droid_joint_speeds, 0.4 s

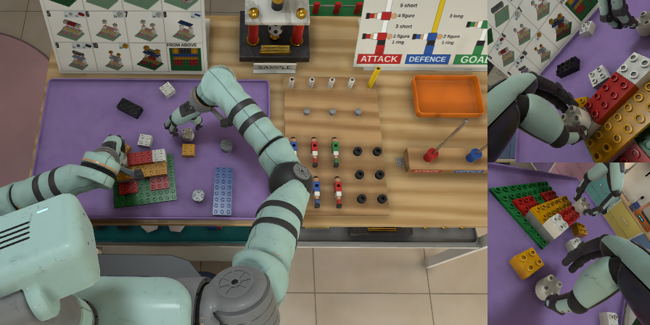R joints 58 32 -47 68 119 -90 -44, 513 -86 856, 0 0 -100, -24 97 0, 44, tips 13 11 104, 20 68 105, 5 67 105. L joints 41 27 -53 117 55 -129 119, 428 74 870, 0 5 -100, -99 -13 -1, 24, tips 13 -21 104, 20 -56 105, 4 -58 105. Torso joints 271. Base. Camera 19 -237 1949, 35 0 -94, 1 -100 0

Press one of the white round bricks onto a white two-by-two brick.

[0.00, 0.00, 0.00, -0.01, 0.00, 0.00, -0.01, 0.45, 0.000, 0.000, 0.000, 0.000, 0.000, 0.000, 0.000, 0.000, 0.000, 0.00, 0.01, -0.02, -0.02, -0.05, 0.05, -0.02, 0.90, 0.000, -0.002, -0.001, 0.002, 0.003, -0.003, 0.000, 0.000, 0.000, 0.000, 0.000, 0.000, 0.000]
